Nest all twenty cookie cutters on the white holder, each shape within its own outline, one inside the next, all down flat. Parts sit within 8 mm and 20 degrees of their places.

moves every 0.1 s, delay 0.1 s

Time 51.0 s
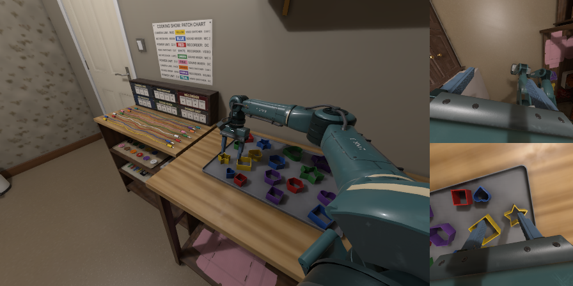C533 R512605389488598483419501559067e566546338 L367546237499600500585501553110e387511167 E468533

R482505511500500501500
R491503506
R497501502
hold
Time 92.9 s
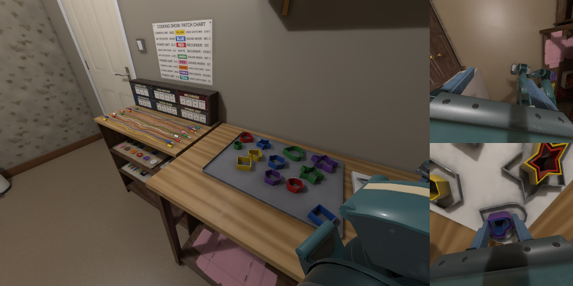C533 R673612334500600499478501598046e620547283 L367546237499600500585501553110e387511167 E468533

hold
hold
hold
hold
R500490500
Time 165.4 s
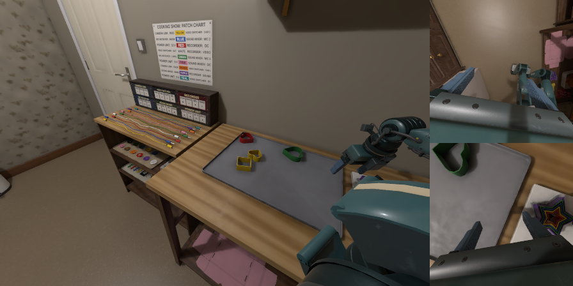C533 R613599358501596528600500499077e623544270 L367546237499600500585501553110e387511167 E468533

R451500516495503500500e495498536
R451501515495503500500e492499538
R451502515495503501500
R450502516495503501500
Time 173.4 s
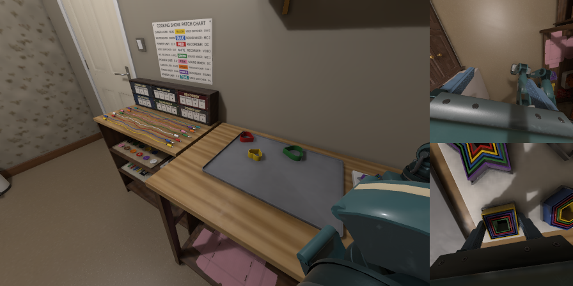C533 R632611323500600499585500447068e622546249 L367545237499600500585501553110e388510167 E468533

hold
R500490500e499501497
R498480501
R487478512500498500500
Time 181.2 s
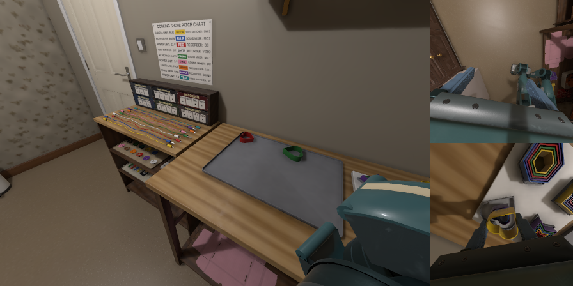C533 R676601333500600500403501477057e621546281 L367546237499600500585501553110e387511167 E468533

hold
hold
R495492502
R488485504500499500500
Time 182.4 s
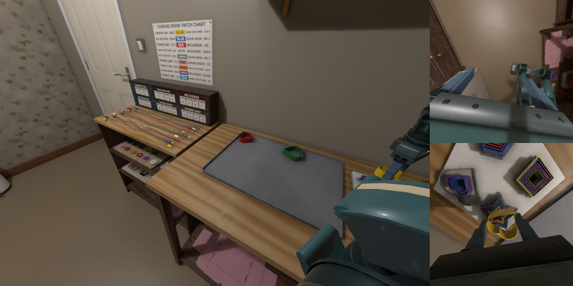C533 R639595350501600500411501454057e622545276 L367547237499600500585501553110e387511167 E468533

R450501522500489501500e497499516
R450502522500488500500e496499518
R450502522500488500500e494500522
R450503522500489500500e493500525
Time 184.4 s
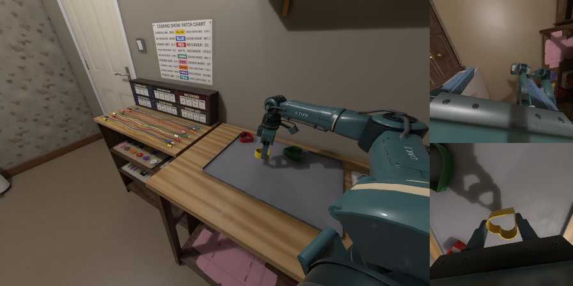C533 R554604388500600500463500407057e594543324 L367546237499600500585501553110e387511167 E468533

hold
hold
R500509500
R500519500500501500500
R500523500
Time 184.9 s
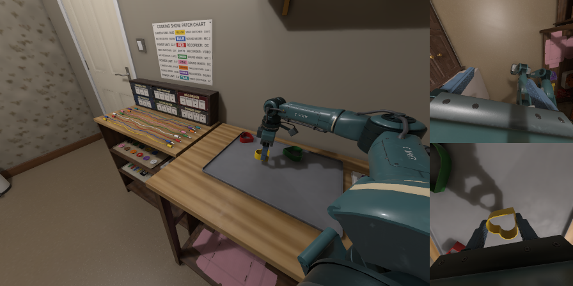C533 R554609388500600500462500407057e593544325 L367546237499600500585501553110e387511167 E468533

R500521500
R500515500
R501509500
hold
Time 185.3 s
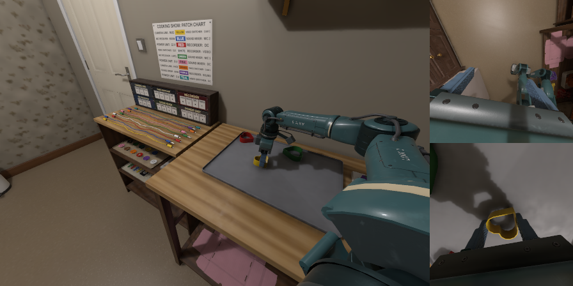C533 R554615388500600500462500407057e593546325 L367546237499600500585501553110e387511167 E468533

R500501500
hold
hold
R500500500500500500510
R500500500500500500509
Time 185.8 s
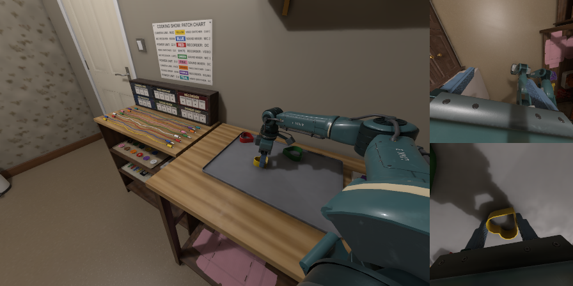C533 R554615388500600500462500407063e593546325 L367546237499600500585501553110e387511167 E468533

hold
hold
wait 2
R500490499
R502479499
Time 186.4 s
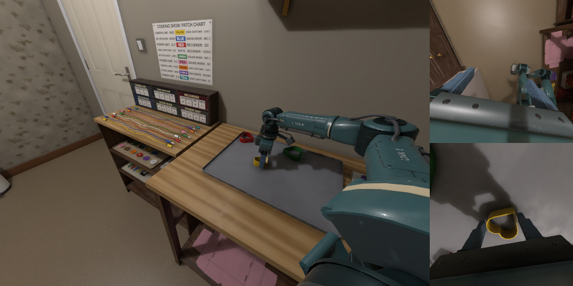C533 R554612388500600500462500407066e593546325 L367546237499600500585501553110e387511167 E468533

R508468496
R516464492
R529469487499500499500
R540476482499499498500
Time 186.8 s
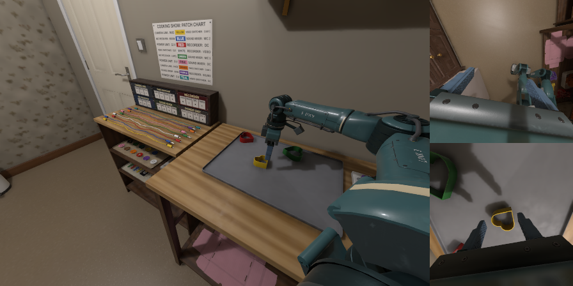C533 R561599384500600500462500407066e599543320 L367546237499600500585501553110e387511167 E468533

R545483479498499497500
R547487478498499496540
R548491478498499496540
R549492478498499496540
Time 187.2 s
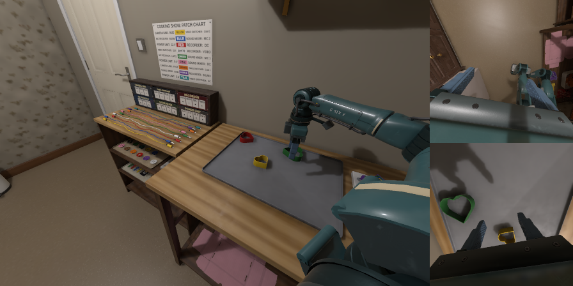C533 R582593375506600498464500407077e609543307 L367546237499600500585501553110e387511167 E468533

R549494478498499495533
R549495478498499495500e515505474
R549496478498499496500e513507474 Le500502501
R549497478498499496500e511505474
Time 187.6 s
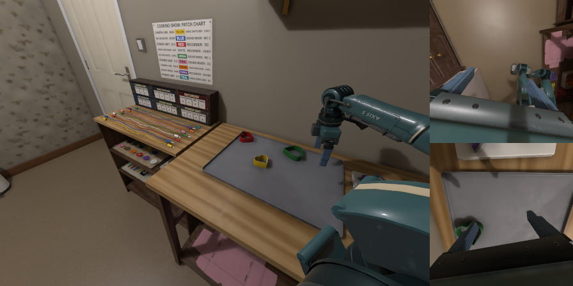C533 R606589364513599495465500406110e616544295 L367545237499600500585501553110e387511167 E468533

R549498478498499495500e510502475
R549499477498499495500e509502474
R549499477498499495500e508501475
R549500478499499495500e506502479
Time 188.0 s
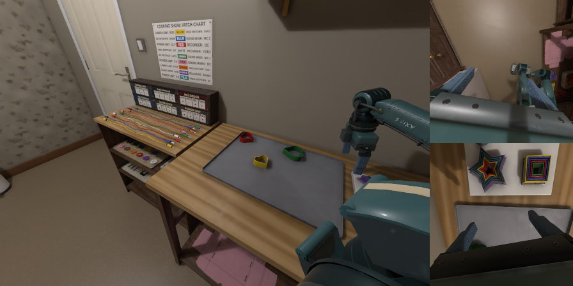C533 R625589355519598493467500406110e620545284 L367546237499600500585501553110e387511167 E468533

R549501478499499495500
R549501478499499496500
R550502478498499495500
R550503478498499495500
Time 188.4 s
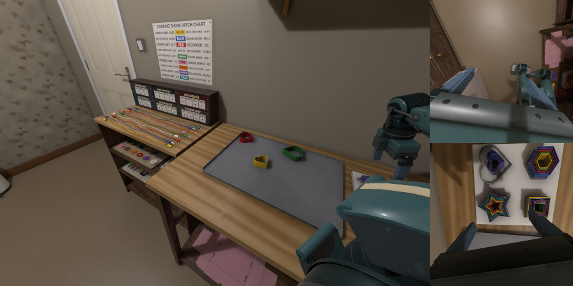C533 R646590345525596491468500405110e622545276 L367546237499600500585501553110e387511167 E468533

R549504478499499495500e502499487
R548505478499499495500e501503488
R544506480499499495500
R538506483499499496500
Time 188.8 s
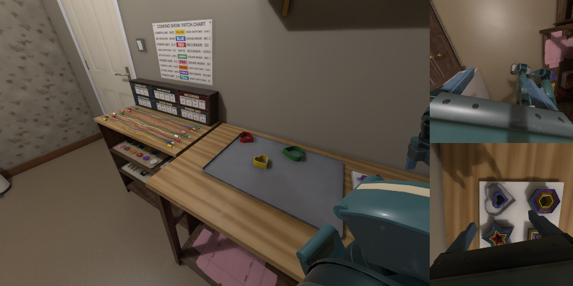C533 R669592335532594490470500405110e623545271 L367546237499600500585501553110e387511167 E468533

R529505487499499496500
R520504491499499497500
R510502496
R503501499500500499500
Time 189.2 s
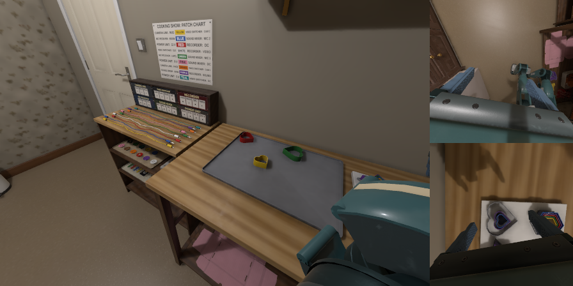C533 R676594331535593489471499404110e623544271 L367546237499600500585501553110e387511167 E468533

hold
hold
R491499504500496500460
R480498509500492500460
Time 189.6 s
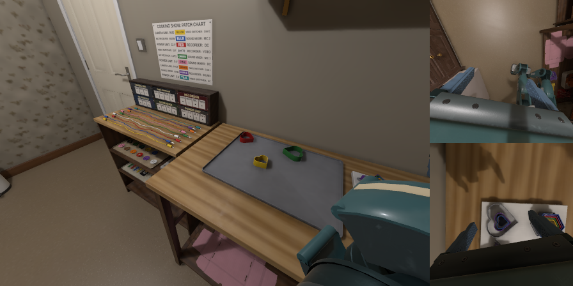C533 R675594332536593490473500404104e623544270 L367546237499600500585501553110e387511167 E468533

R468497515500488500465
R459498519500485500500e500503493
R454499521500484500500e500504496
R452500522500484501500e500501502
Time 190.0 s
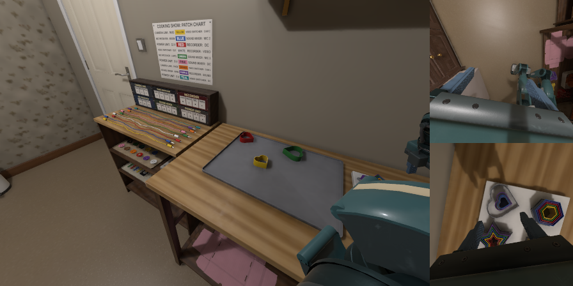C533 R656593341538592499497500400069e623544267 L367546237499600500585501553110e387511167 E468533

R450501522500484501500e500499505
R450501522500484500500e499500508
R450501522500484500500e499500511
R450503523500484501500e498501516
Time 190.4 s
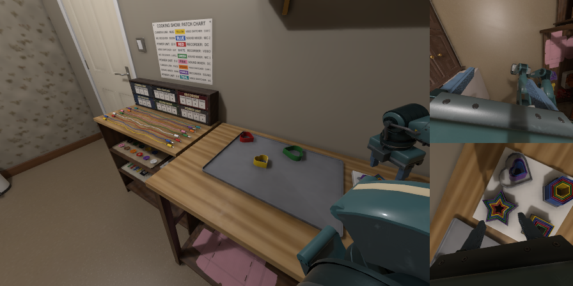C533 R634593351537592508522500402069e623544271 L367546237499600500585501553110e387511167 E468533

R450504523500484501500e498500518
R450504522500484501500e496500522
R450504522500484500500e496499522
R450504522500484500500e494499525
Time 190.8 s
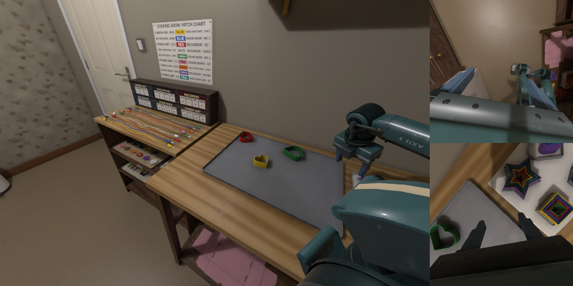C533 R612595361534593517545500411069e621544280 L367546237499600500585501553110e387511167 E468533

R450506521500484500500e493500527
R450506522501484501500
R450506522500484501500
R450506522500484500500
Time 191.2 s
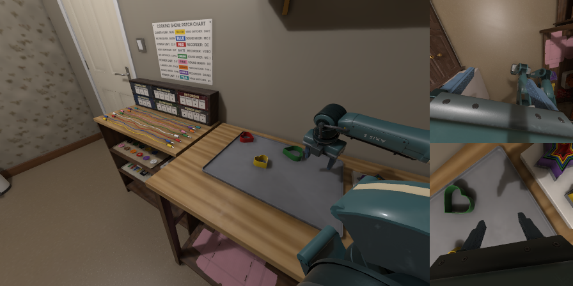C533 R593597369529593523563500422069e617543293 L367546237499600500585501553110e387511167 E468533

R450507522500484500500
R450507521500484500500
R450508522501484501500
R451509521501484501500
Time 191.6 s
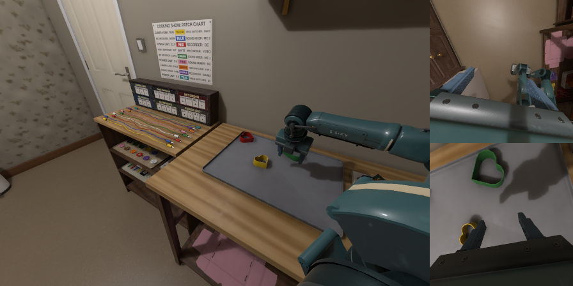C533 R571601379523593530580500440069e609543308 L367546237499600500585501553110e387511167 E468533

R455509519500484500500
R461508516500485500500
R470507513500488500500e486499516
R479505509501491500500e490497512
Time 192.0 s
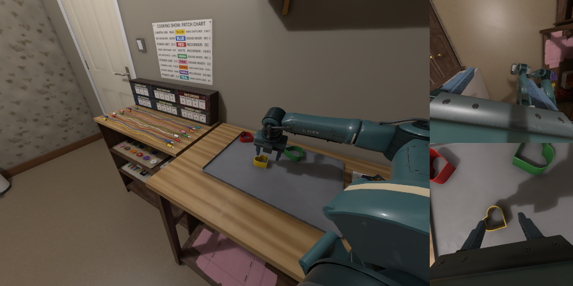C533 R554605386516593534591500458069e601544318 L367546237499600500585501553110e387511167 E468533

R489502504501495500500
hold
R500500500
hold
R500501500
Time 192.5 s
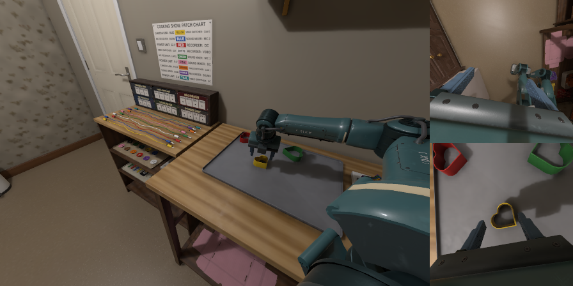C533 R551606387514593535593500462069e599544319 L367546237499600500585501553110e387511167 E468533

R501506501499500501500
R501513501
R501517501
R500517500
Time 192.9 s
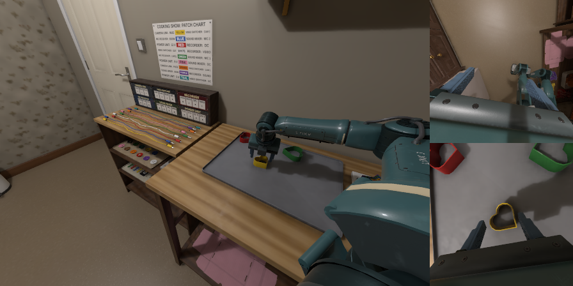C533 R551611387513593534593500462069e599545320 L367546237499600500585501553110e387511167 E468533

R500512500
R500506500
hold
hold
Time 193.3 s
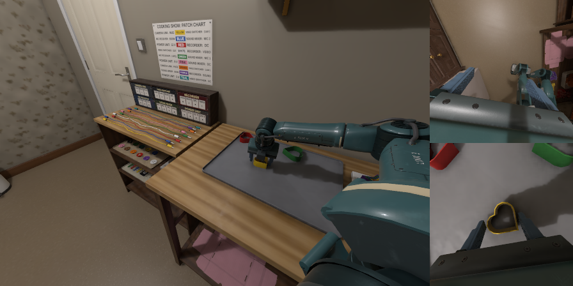C533 R551614387513593534593501463069e598545320 L367546237499600500585501553110e387511167 E468533

R501500500500500500481
hold
R500500500
hold
hold
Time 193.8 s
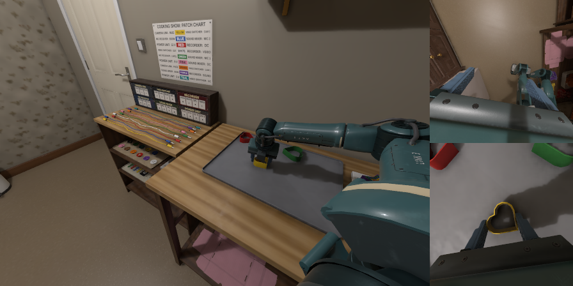C533 R551614387513593534593501463058e599545320 L367546237499600500585501553110e387511167 E468533

hold
R500490500
R502479499500500500490
R509472496
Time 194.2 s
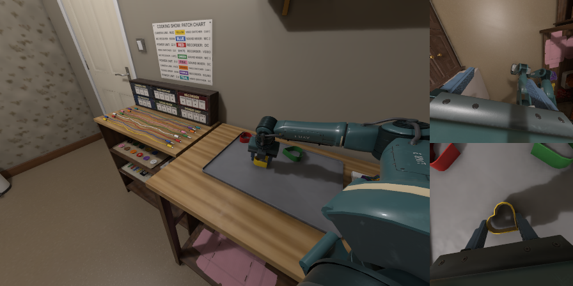C533 R551610387513593534593501462057e599545319 L367546237499600500585501553110e387511167 E468533

R519470492
R533476487500503500500
R543485482500506500500
R548491480500508500500
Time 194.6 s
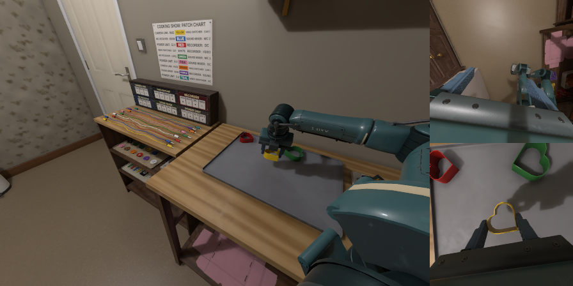C533 R567599380515593534590501457057e608543309 L367546237499600500585501553110e387511167 E468533

R548493480500510500500
R548495480499511500500e519503466
R549496480499512500500e516505466 Le500501501
R549497480500512500500e514504466
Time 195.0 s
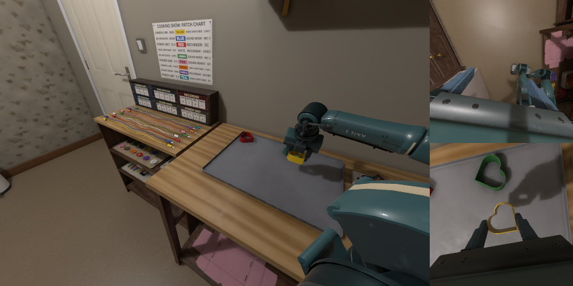C533 R586596373520593531583501444057e617543293 L367546237499600500585501553110e387511167 E468533

R549498480500511500500e512502466
R549499480500511500500
R549499480500512500500
R549500480500512499500
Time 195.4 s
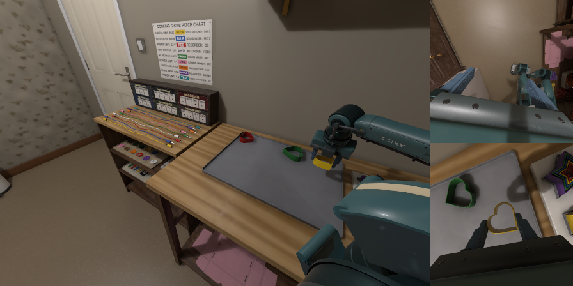C533 R607596364525593527572501431057e621544279 L367546237499600500585501553110e387511167 E468533

R549500480500511499500e504502474
R548500479500511500500e503504475
R549501479500512500500e502502478
R549502480500512500500e501502482
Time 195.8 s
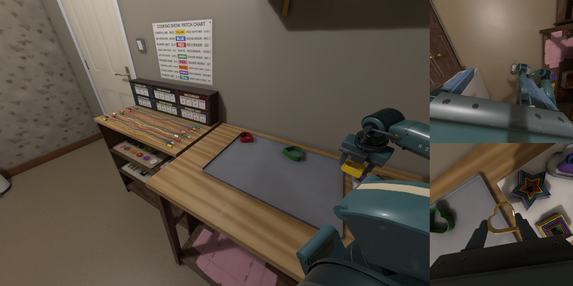C533 R629596355529593523559501419057e623545268 L367546237499600500585501553110e387511167 E468533

R548502479500511499500
R548503479500511499500
R549503480500511500500
R548505480500512500500e500502494
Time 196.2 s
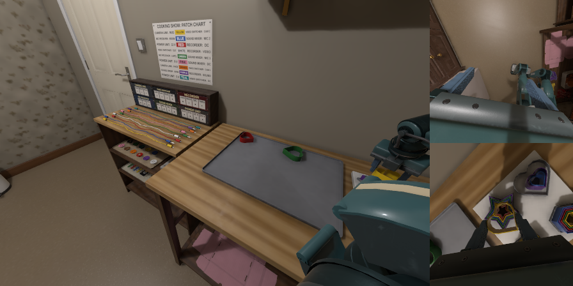C533 R650597346533593517544501410057e623545262 L367546237499600500585501553110e387511167 E468533

R547506479500512499500e500503496
R543506481500511499500e500503499
R537506484500511500500e500503503
R528506488500509500500
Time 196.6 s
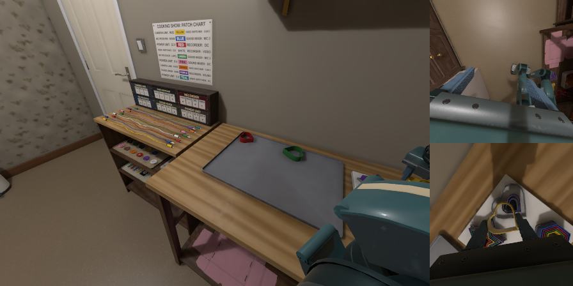C533 R669600337535593511528501404057e623547261 L367546237499600500585501553110e387511167 E468533

R520504492500506499500
R510502496500503499500
hold
R500500500
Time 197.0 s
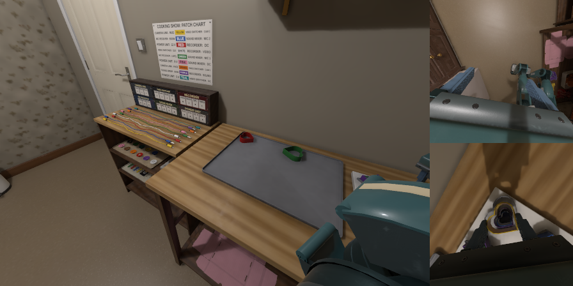C533 R674601335536593509523501403057e623547262 L367546237499600500585501553110e387511167 E468533

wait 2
R499502500
R499504500499500501500
R499508500
R500511501
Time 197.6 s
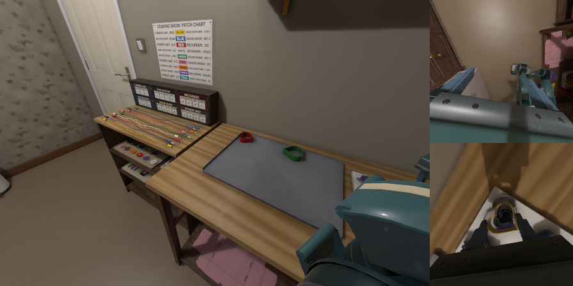C533 R674604335535593508522500403057e623547263 L367546237499600500585501553110e387511167 E468533

R500515501
R500518500
R500514500
R500508500
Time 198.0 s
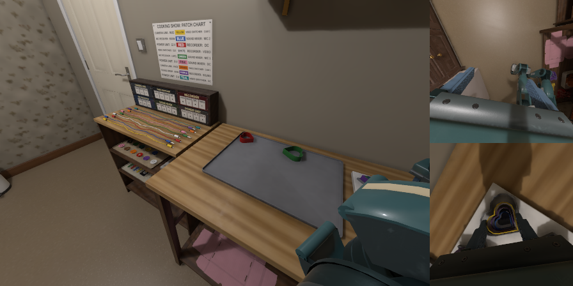C533 R674610335535593508523500403057e623549263 L367546237499600500585501553110e387511167 E468533

hold
hold
hold
R500500500500500500510
R500500500500500500509
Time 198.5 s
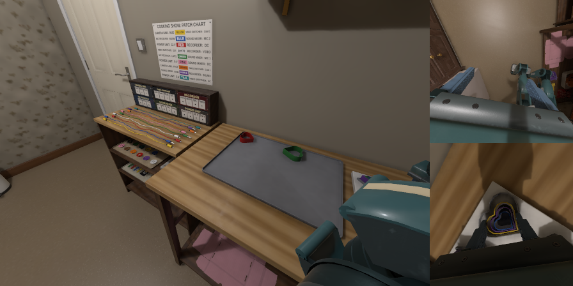C533 R674610335535593508523500403059e623549263 L367546237499600500585501553110e387511167 E468533

hold
hold
hold
hold
R500490500
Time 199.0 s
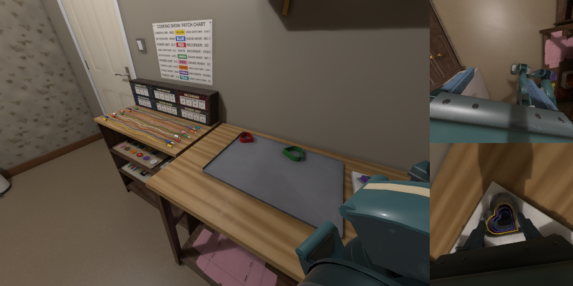C533 R674610335535593508523500403066e623549263 L367546237499600500585501553110e387511167 E468533

R498480502e500497498
R486478511500497499500e500497500
R472482522500493499500e500496504
R463487530500490499500e500495509
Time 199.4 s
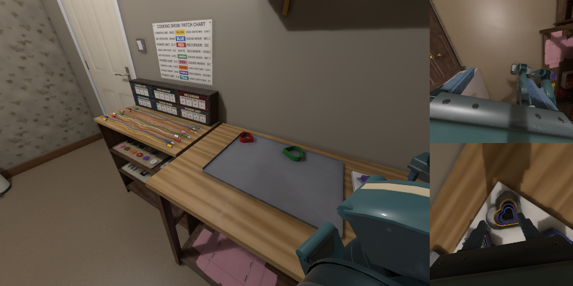C533 R668602340536593510528500404066e623547264 L367546237499600500585501553110e387511167 E468533

R460492533501488499514e500497513
R459495534501486498500e499500513
R458496534501486498500
R457497534501486499500
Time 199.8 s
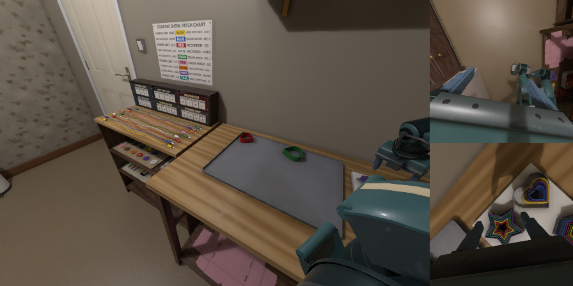C533 R650600355536592519546500411080e623547270 L367547237499600500585501553110e387512167 E468533

R458498533501486499500
R458498534501486499500e497499524
R457499534501486499500e495501525
R457500534501486499500e494500526
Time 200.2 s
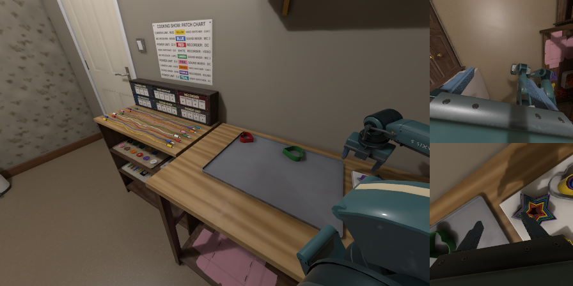C533 R631598369532591527564500423080e621544280 L367545237499600500585501553110e387511167 E468533

R458499534501486499500e492498527
R458500534501486499500e491498528
R457500534502486499500e489498529
R457501533502486499500e487499530
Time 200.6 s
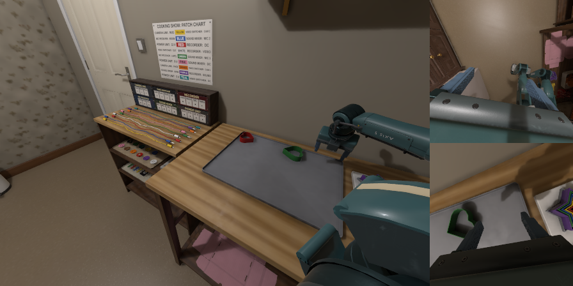C533 R610599386527590536580500440080e617544293 L367546237499600500585501553110e387511167 E468533

R457501534502486499500
R457502534502486499500
R457502533502486499500
R457501533502486499500
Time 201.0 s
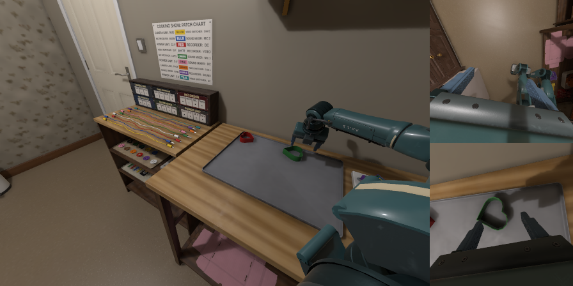C533 R594599399520588542590500456080e610543307 L367546237499600500585501553110e387511167 E468533

R457502533502486500500
R457502533502486500500
R457503533502486499500
R456503533502486499500e470499529
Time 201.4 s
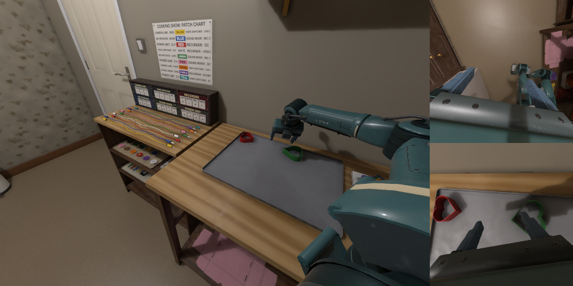C533 R575601414512587547597500477080e599544320 L367546237499600500585501553110e387511167 E468533

R456503533502487500500e467498527
R457503533503487500500
R458505532503486500500
R461506529502486500500
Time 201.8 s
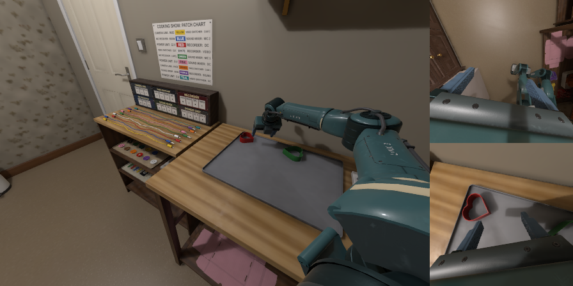C533 R554603430500586551600500500080e583545332 L367546237499600500585501553110e387511167 E468533

R466505526502487500500
R474504520502489500500
R482504513502492500500
R491502507501496500500
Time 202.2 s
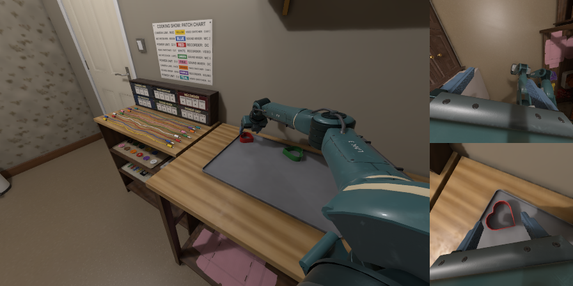C533 R543605438492585552599500515080e569548337 L367546237499600500585501553110e387511167 E468533

hold
hold
hold
R500507500
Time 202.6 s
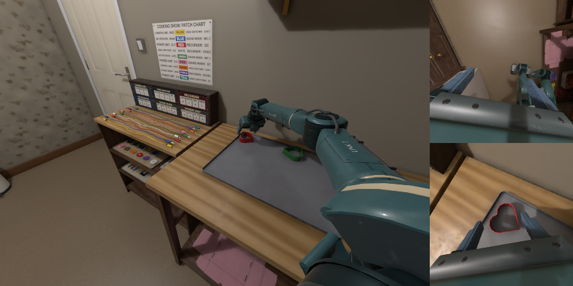C533 R543605438492585552599500515080e568548338 L367546237499600500585501553110e387511167 E468533

R500513500500499501500
R500518500
R501518500
R500513500
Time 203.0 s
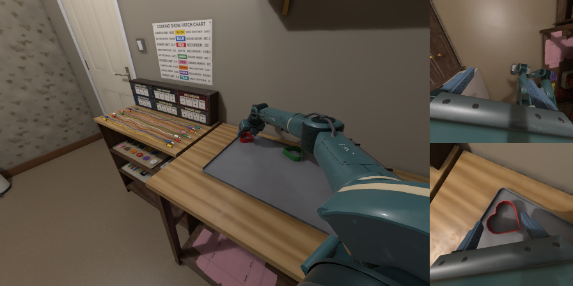C533 R543613438491585552599501516080e567551338 L367546237499600500585501553110e387511167 E468533

R500506500
R500502500
hold
hold
